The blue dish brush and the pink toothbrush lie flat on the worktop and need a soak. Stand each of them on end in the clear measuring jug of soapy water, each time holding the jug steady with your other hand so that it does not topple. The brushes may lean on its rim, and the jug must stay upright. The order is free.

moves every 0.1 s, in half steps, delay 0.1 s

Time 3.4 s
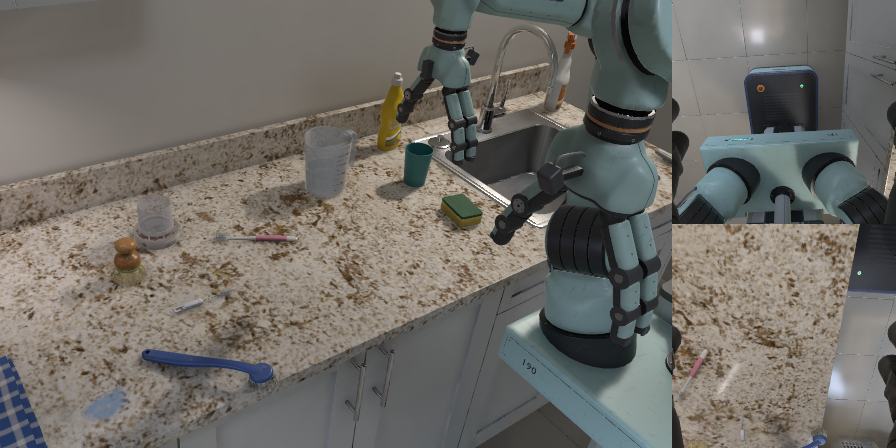C535 R557641538500600500557500418152t500408677i515590678m485590678e642591556 L571609393500600500443500582152t500592677i515409678m485409678e654569381

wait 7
L500500500
hold
hold
R496500504500504500500t500504500i500497500m500497500
R493504513500512500500t500505500i500495500m500495500
R486508523500520500500
R478510534500528500500i500501500m500501500
R475510540500534500500t500505502i500496501m500496501
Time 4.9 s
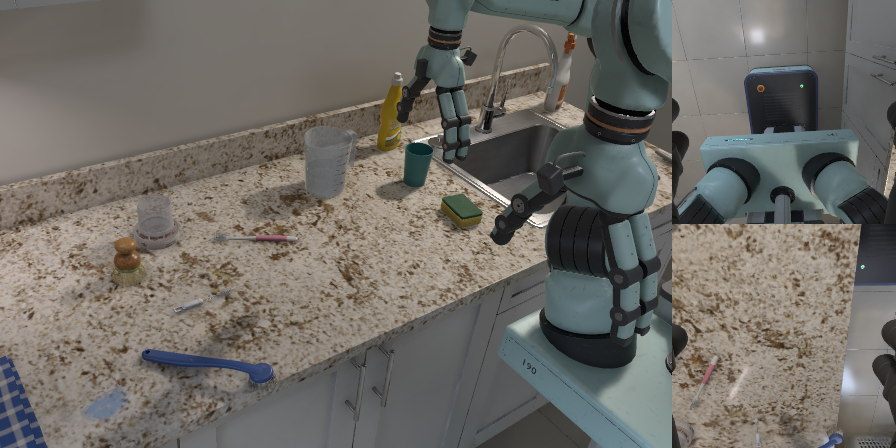C535 R555642542500600500548500412149t500413677i515585678m485585678e641591556 L571609393500600500443500582152t500592677i515409678m485409678e654569381

R473512542500538500500t500501500i500498500m500498500
R473512542500538500500t500501500i500499500m500499500e480498501
R473512544502538502500t500507501i500495501m500495501e480500503
R473514544502538502500t500499500i500501500m500501500e480498501
R473514544502538502500t500504501i500496501m500496501e476496500
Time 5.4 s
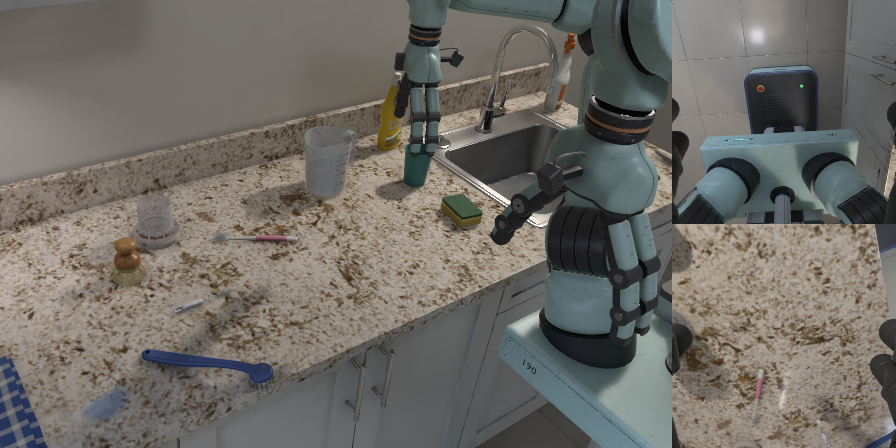C535 R548645553500600500515500401141t500419678i515582679m485582679e636589555 L571609393500600500443500582152t500592677i515409678m485409678e654569381

R473512542500538500500t500496499i500502499m500502499e474496500
R473512544500538500500
R473512544502538502500
R473514544502538502500t500499499
R473512542500538500500
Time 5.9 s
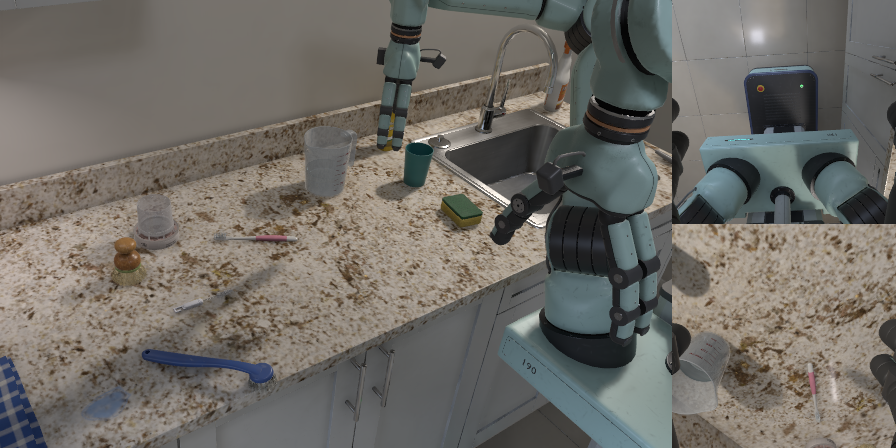C535 R540649565500600500480500402146t500415677i515583678m485583678e629588555 L571609393500600500443500582152t500592677i515409678m485409678e654569381

R471512544500538500500e468504504
R471514544502538502500
R473514544502538502500
R473512544502538502500
R473512542500538500500
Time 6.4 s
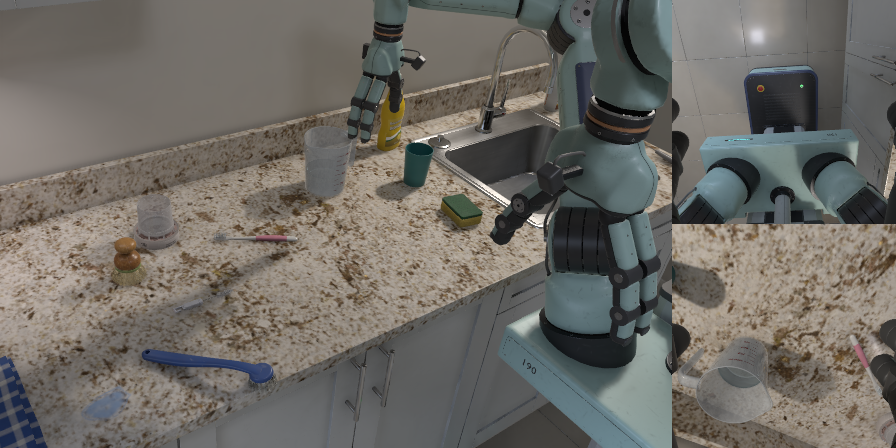C535 R533653577500600500447500415146t500415677i515584678m485584678e620588555 L571609393500600500443500582152t500592677i515409678m485409678e654569381

R473514542500538500500
R473514544502538502500
R473514544502538502500
R473514544502536502500
R471514544500536500500
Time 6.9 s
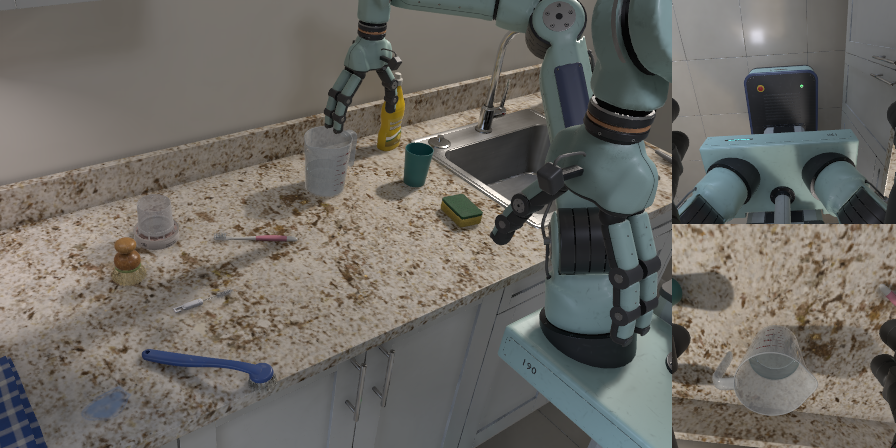C535 R526656588500600500421500439146t500415677i515584678m485584678e610591557 L571609393500600500443500582152t500592677i515409678m485409678e654569381

R473514544500538500500
R473514542502538500500
R473516542502538502500
R473516542502538502500
R473516544502538500500
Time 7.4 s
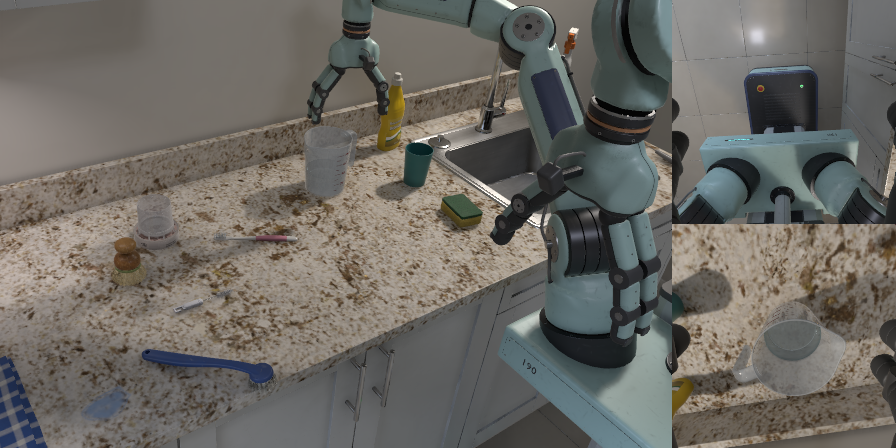C535 R518660599500600500405500470146t500415677i515584678m485584678e599599561 L571609393500600500443500582152t500592677i515409678m485409678e654569381

R473516544502538500500
R473516542500538502500
R475518540500536502500
R475520540502536500500
R480520529502530500500
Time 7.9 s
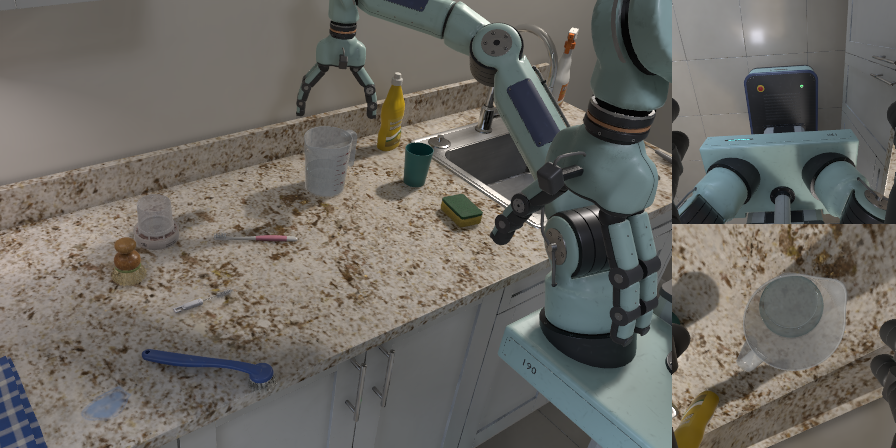C535 R511665610500600499400500504146t500415677i515584678m485584678e587609564 L571609393500600500443500582152t500592677i515409678m485409678e654569381

R487522517502522500500
R496514506502514500500
R500506502
R500500500
hold
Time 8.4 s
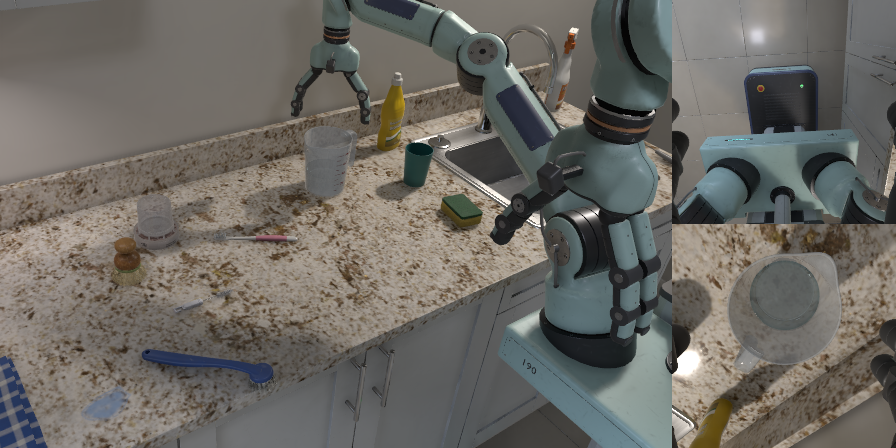C535 R509669614500600500402500519146t500415677i515584678m485584678e581614565 L571609393500600500443500582152t500592677i515409678m485409678e654569381

hold
R500514496
R500534494
R500558494498500502500
R500572496
R500574496
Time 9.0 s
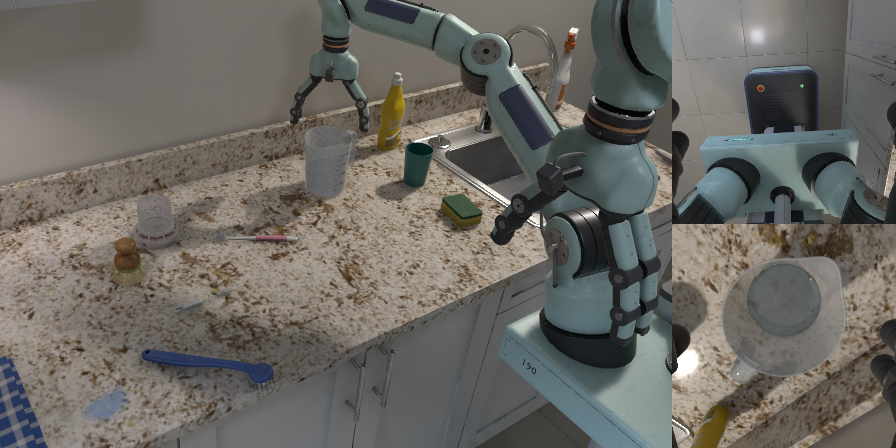C535 R509676613500600500402500519146t500415677i515584678m485584678e584616567 L571609393500600500443500582152t500592677i515409678m485409678e654569381

R498562496t500502500i500499500m500499500
R500548498t500505500i500496500m500496500
R500532500t500505500
R500518500i500496500m500496500
Rt500502500i500496500m500496500
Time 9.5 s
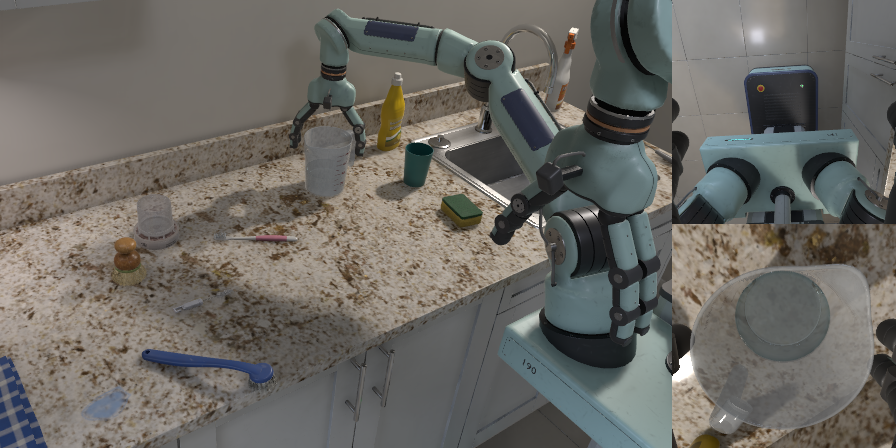C535 R508691612500600500402500519138t500420677i515580679m485580679e587621571 L571609393500600500443500582152t500592677i515409678m485409678e654569381

Rt500499500i500499500m500499500
Rt500506502i500495501m500495501
Rt500501500i500499500m500499500
Rt500503499i500497499m500497499
Rt500502499i500498499m500498499
Rt500503499i500497499m500497499
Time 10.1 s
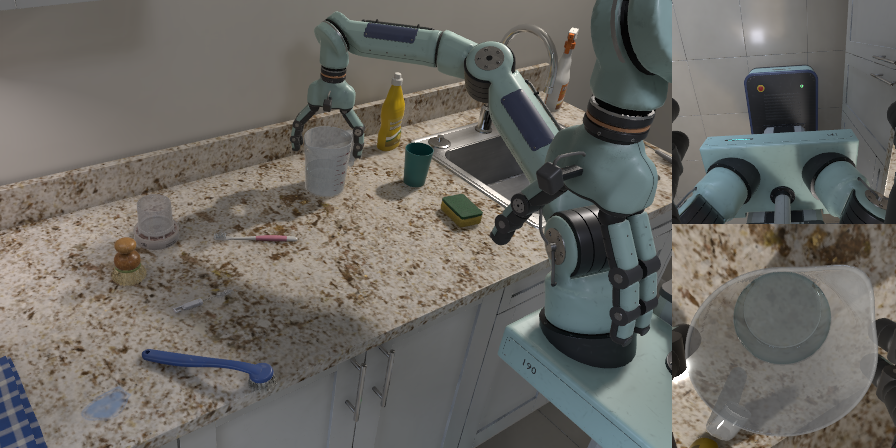C535 R508691612499600500402499519127t500424677i515574678m485574678e588621572 L571609393500600500443500582152t500592677i515409678m485409678e654569381

Rt500503500i500495500m500495500
Rt500503500i500495500m500495500
Rt500503500i500495500m500495500
Rt500503500i500495500m500495500
Rt500503500i500495500m500495500
Rt500503500i500495500m500495500
Rt500504500i500495500m500495500
Rt500499500i500499500m500499500
Rt500507501i500494501m500494501
Rt500515501i500489501m500489501
Rt500521501i500485501m500485501
Rt500519501i500485500m500485500
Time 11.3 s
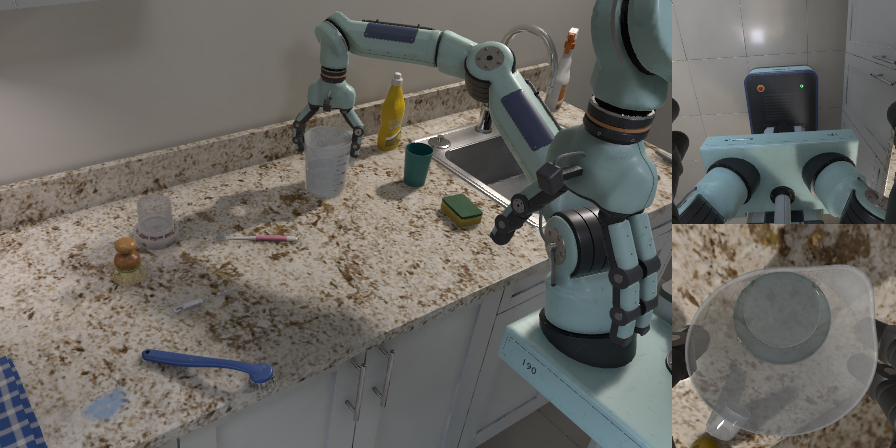C535 R508691612499600500402499519109t500432677i515563678m485563678e588621572 L571609393500600500443500582152t500592677i515409678m485409678e654569381

Rt500520500i500483500m500483500
hold
hold
R502484496500500498500
R507468489e502486494
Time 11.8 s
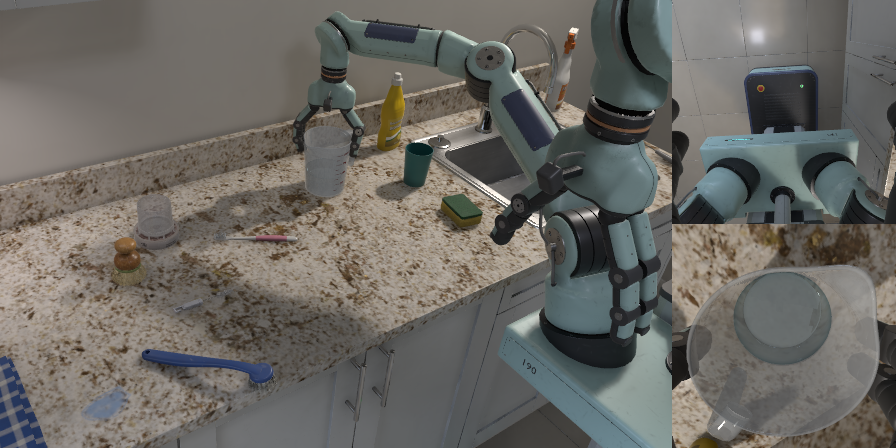C535 R508691612499600500402499519107t500433676i515563678m485563678e588621572 L571609393500600500443500582152t500592677i515409678m485409678e654569381

R516462465502500498500e526468494
R528468438
R535478421
R538490417
R538496413
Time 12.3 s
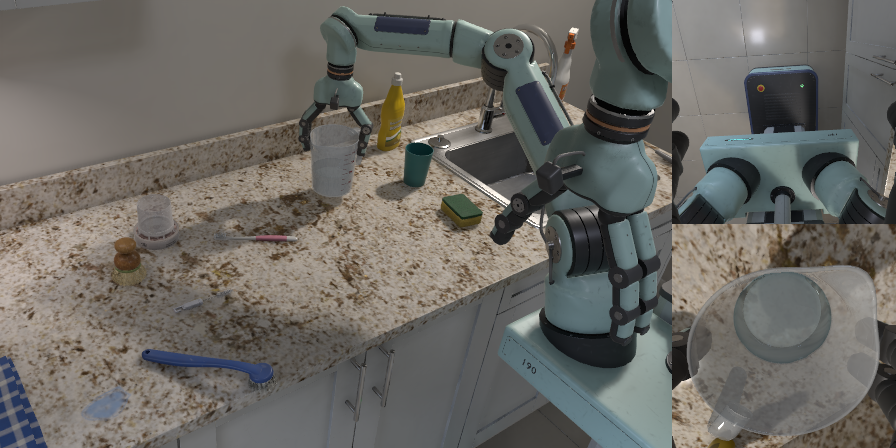C535 R513685601500600501402500519107t500433676i515563678m485563678e597612570 L571609393500600500443500582152t500592677i515409678m485409678e654569381

R538496413
R538494413
R538494413e543472487
R538496415
R536496415
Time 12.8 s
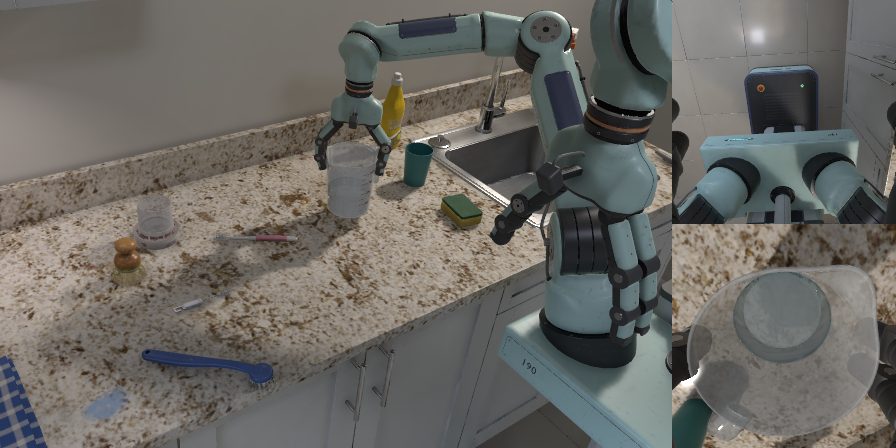C535 R523685579500600501402500519107t500433676i515563678m485563678e610602566 L571609393500600500443500582152t500592677i515409678m485409678e654569381

R536496415
R538496413e531484490
R538496415
R538496417
R535496419
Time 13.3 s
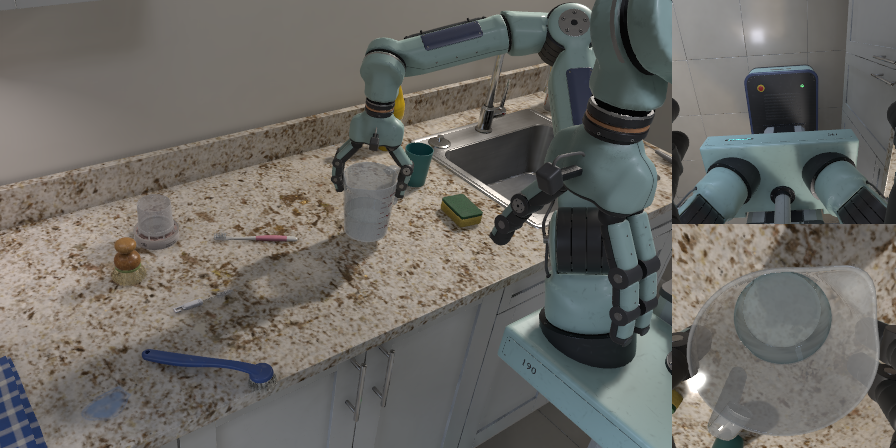C535 R533685557500600501402500519107t500433676i515563678m485563678e620596563 L571609393500600500443500582152t500592677i515409678m485409678e654569381

R531498426e516496497
R526506440
R521516456
R512522475
R503520490
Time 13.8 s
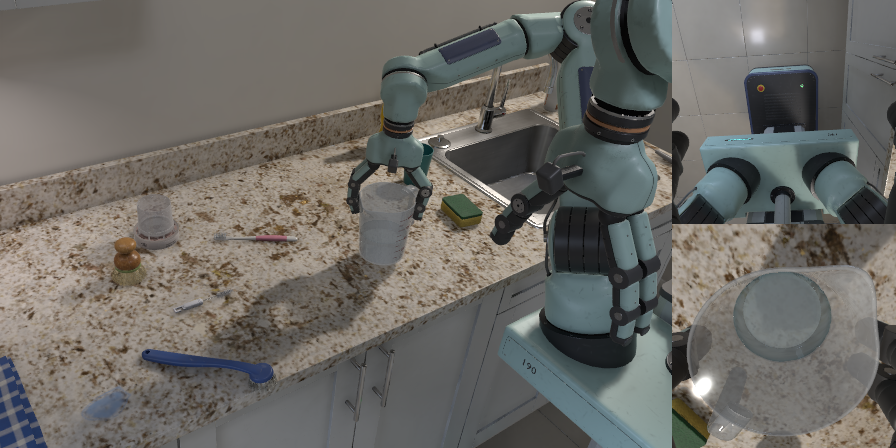C535 R541687539500600501402500519107t500433676i515563678m485563678e623595562 L571609393500600500443500582152t500592677i515409678m485409678e654569381

R500514498
R500508500
hold
R500500500t500514501i500487500m500487500
Rt500505500i500496500m500496500
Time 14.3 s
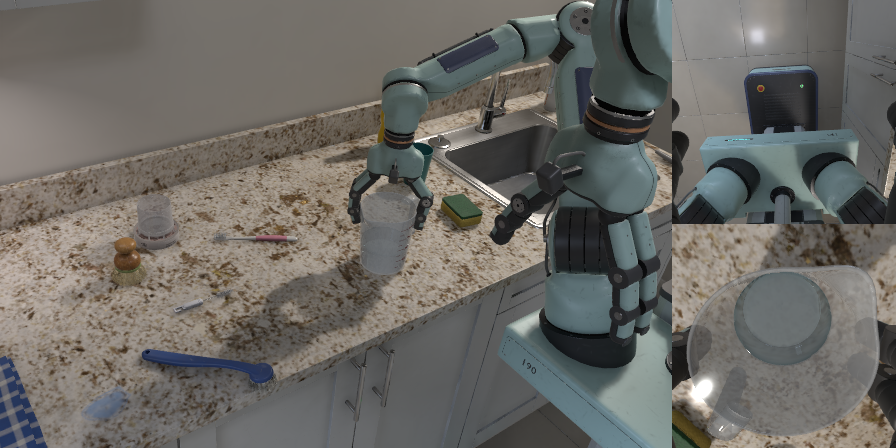C535 R541691538500600500402500519107t500433676i515563678m485563678e622595562 L571609393500600500443500582152t500592677i515409678m485409678e654569381

R500500500t500499500i500501500m500501500
hold
Ri500501500m500501500
Rt500500501i500501500m500501500
Rt500498500i500503500m500503500
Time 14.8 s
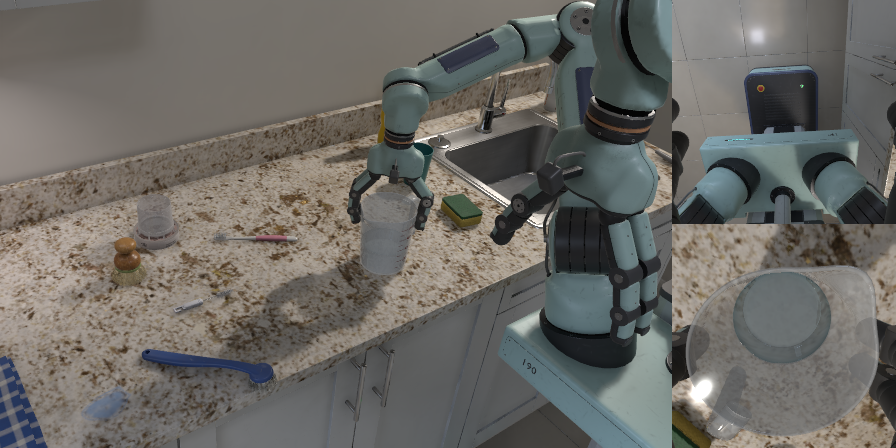C535 R541691538500600500402500519112t500431676i515565678m485565678e622595562 L571609393500600500443500582152t500592677i515409678m485409678e654569381

Rt500495500i500507500m500507500
Rt500490500i500510500m500510500
Rt500487500i500511500m500511500
Rt500493500m500507500
Rt500499500
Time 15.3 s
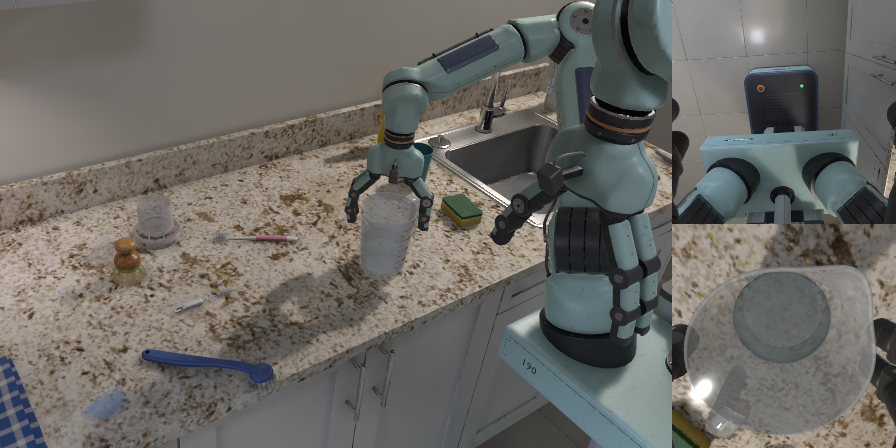C535 R541691538500600500402500519133t500420676i515575678m485575678e622595562 L571609393500600500443500582152t500592677i515409678m485409678e654569381

Rt500503500
hold
hold
hold
R500460500e514496497
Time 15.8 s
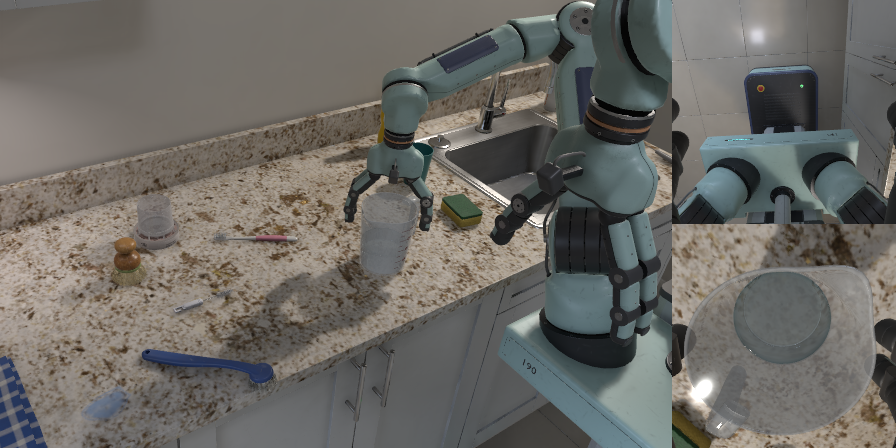C535 R541691538501600500402500519136t500420676i515578678m485578678e622595562 L571609393500600500443500582152t500592677i515409678m485409678e654569381

R500418500e525488488
R502398500
R502406498500500500500
R500440500
R500478500
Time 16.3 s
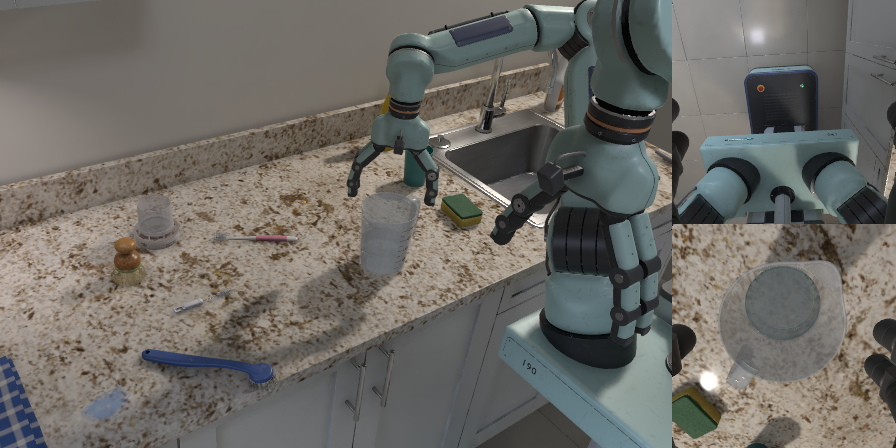C535 R541673538500600500402500519136t500420676i515578678m485578678e627592559 L571609393500600500443500582152t500592677i515409678m485409678e654569381

hold
hold
hold
R499494480500506500500t500504500i500497500m500497500 L496506504506496498500t500496500i500504500m500504500
R495486456500514500500t500507500i500493500m500493500 L493514509510492495500t500495500i500505500m500505500
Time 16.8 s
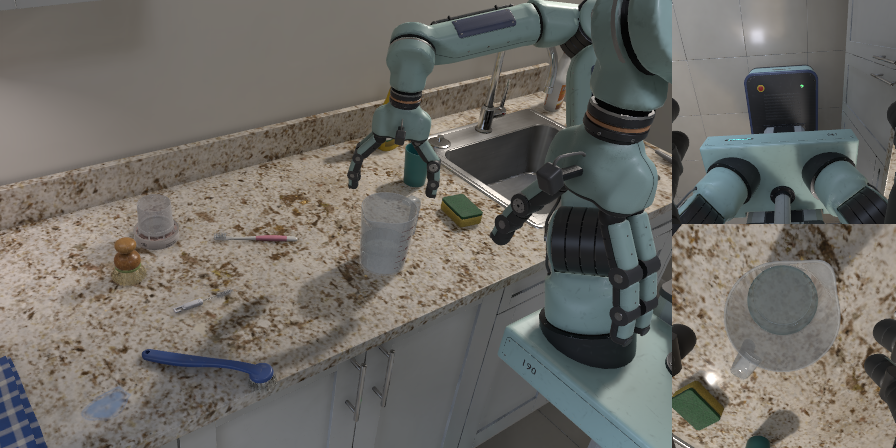C535 R541670538500600500402500519136t500420676i515578678m485578678e628591558 L571609393500600500443500582152t500592677i515409678m485409678e654569381

R491480428500522500500t500510500i500491500m500491500e477484486 L487522511515488491500t500495500i500505500m500505500
R488476409500528500500t500509500i500490500m500490500e467480480 L485528515521484489500t500496500i500504500m500504500
R479478397500532500500t500507500i500489500m500489500e454472467 L481532521525482488500t500496500i500505500m500505500
R469482394500534500500t500506500i500489500m500489500 L482534523527482488500t500497500
R455490397500534500500t500506500i500488500m500488500 L481534521527482488500t500500501i500501500m500501500
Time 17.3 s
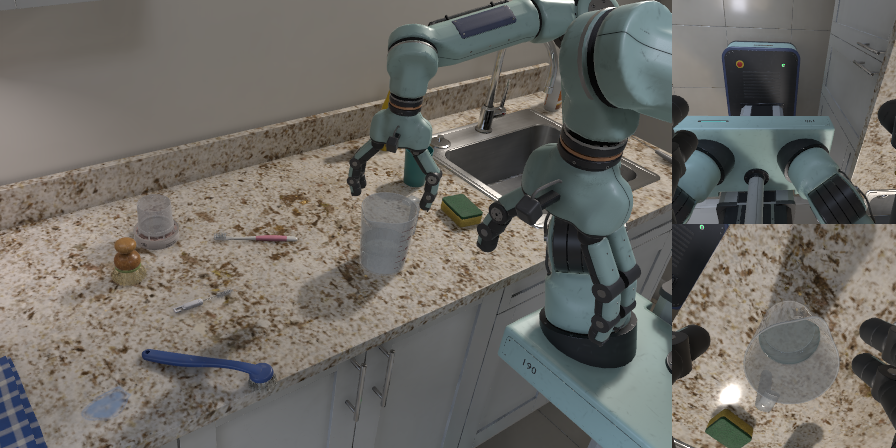C535 R539666519500600501408500539111t500432676i515566678m485566678e620586552 L568615398507599516434493575144t500584677i515418678m485418678e648572379

R445496403498534502500t500507500i500489500m500489500 L481536521527482488500t500496502i500503501m500503501
R436504416498532502500t500507500i500488500m500488500 L481534521525482488500t500499500i500500499m500500499
R433510428498530502500t500508500i500489496m500489496e435462406 L483530521523484488500t500498500i500502500m500502500
R434514438498528502500t500508500i500488490m500488490e441468402 L487526517521484491500t500495501i500505501m500505501
R438516450498524502500t500509500i500489486m500489486 L489524515520486493500t500500499i500500501m500500501
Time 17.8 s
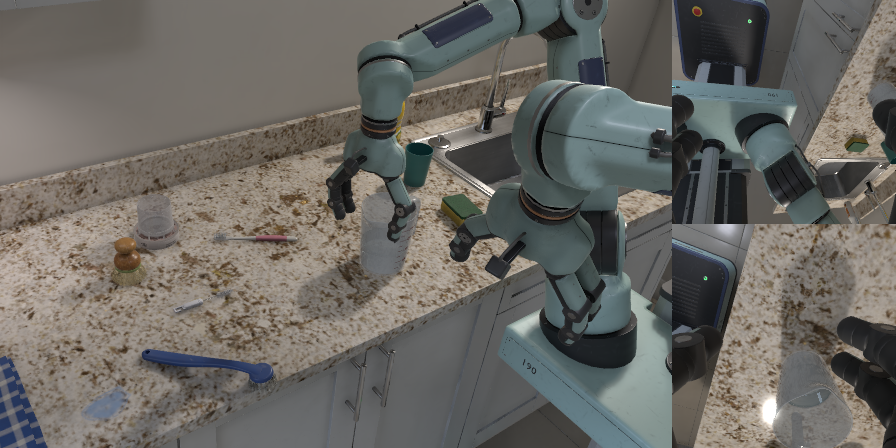C535 R524665495501600501423500564083t500442676i515548677m485548677e603574530 L563623404513591539422485560138t500582678i515421678m485421678e642576375

R441516458500522502500t500509498i500490486m500490486 L489522515518488493500i500498500m500498500
R437516460500524502500t500510493i500491492m500491492e454488391 L487524515518488493500t500503498
R431522461500526502500t500511488i500496496m500496496 L487526517519486491500i500498499m500498499
R425526463498526502500t500510485i500497499m500497499 L487526517521484491500
R417528462498528504500t500510489 L487530519521484491500
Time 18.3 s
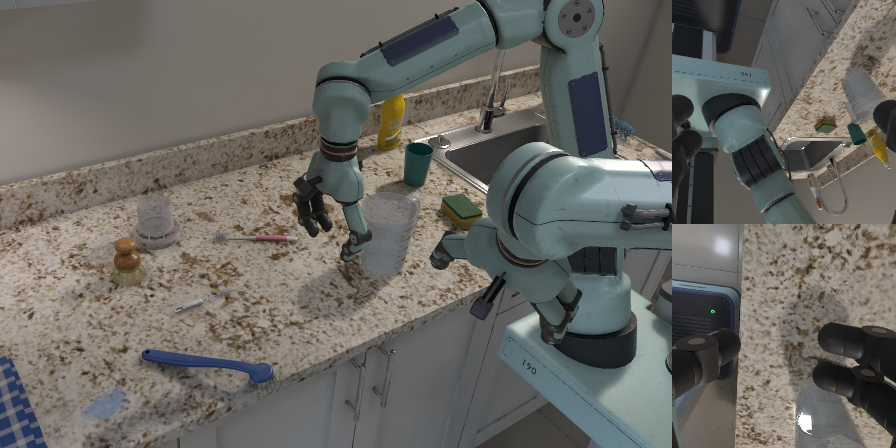C535 R508670483501600502440499580052t500458670i515532661m485532661e589570500 L560630409514582556414482547139t500582677i515420679m485420679e639578371

R413530462500530504500t500505498 L485532519523484490500
R407536460500532502500t500495506 L484534523525482488500
R401540463500534502500t500497501 L484534523525482488500
R399542463500534502500t500502496 L486536525525482488500
R399542463500534504500t500506495 L486536525527480488500
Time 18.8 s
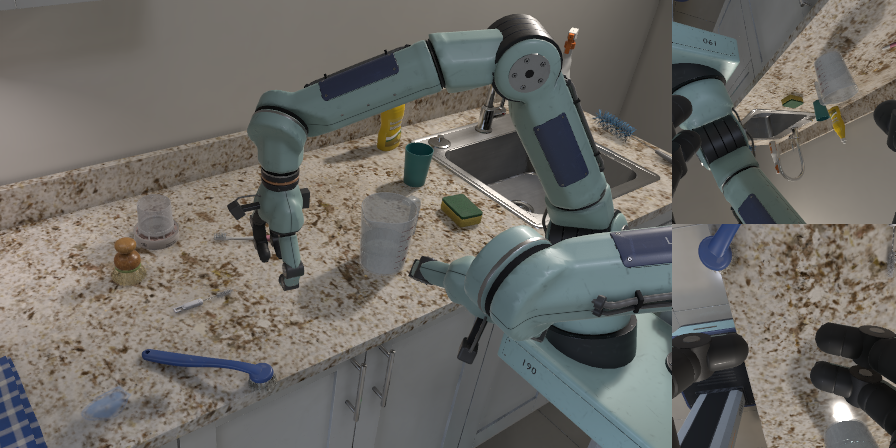C535 R485679472501600502465499593046t500462664i515531660m485531660e568580475 L556638415511567574406483530139t500582676i515420678m485420678e636581368

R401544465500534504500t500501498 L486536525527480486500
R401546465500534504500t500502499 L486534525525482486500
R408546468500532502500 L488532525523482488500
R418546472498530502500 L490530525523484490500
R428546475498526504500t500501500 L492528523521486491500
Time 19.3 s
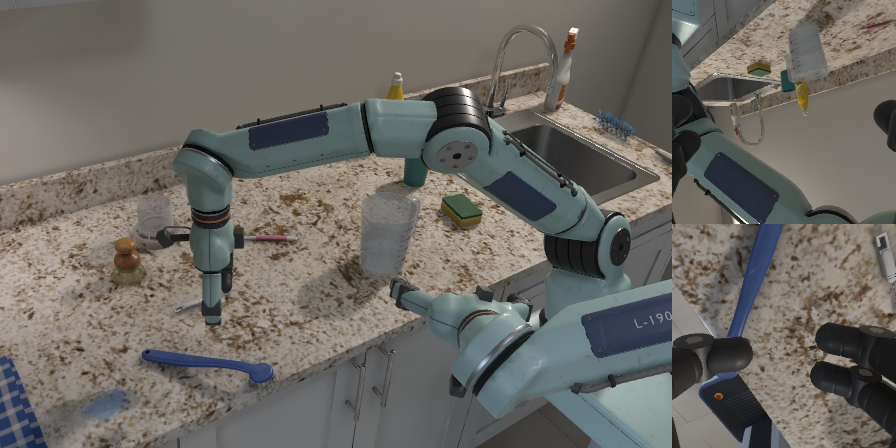C535 R460691461502600503495497600041t500467659i515531660m485531660e546605462 L552647422504546588401490510140t500582676i515419678m485419678e633584365

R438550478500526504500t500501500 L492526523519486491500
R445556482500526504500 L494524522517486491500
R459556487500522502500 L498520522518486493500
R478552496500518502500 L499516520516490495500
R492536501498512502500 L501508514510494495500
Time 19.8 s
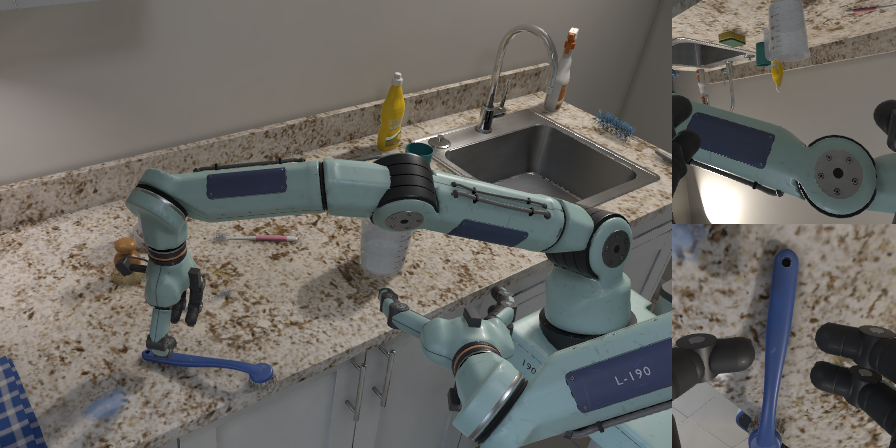C535 R445705455501600503518497598040t500468659i515531660m485531660e533630461 L550653429496530595400498496140t500582676i515419678m485419678e630587363

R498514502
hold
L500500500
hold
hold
